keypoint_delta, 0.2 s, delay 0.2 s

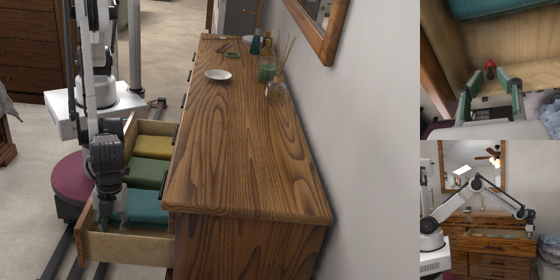R -203 761 737, 0 100 0, 100 0 -4, 28. Camera 841, 4 52 86, 100 -8 0

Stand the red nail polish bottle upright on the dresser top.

R500513500500499500500499500
